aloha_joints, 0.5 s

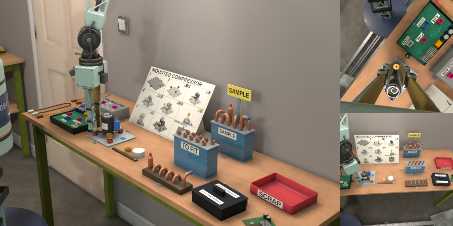R joints -8 51 146 -1 -17 24, 464 65 764, 0 0 -100, 26 96 0, 26. Torso joints 165. Base. Camera 815 -1655 1458, -3 93 -35, 100 3 0
[-0.147, 0.893, 2.545, -0.009, -0.293, 0.423, 0.15, 0.165, 0.000, 0.000, 0.000]

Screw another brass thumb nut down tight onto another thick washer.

[-0.170, 0.896, 2.556, -0.006, -0.308, 0.443, 0.15, 0.165, 0.000, 0.000, 0.000]
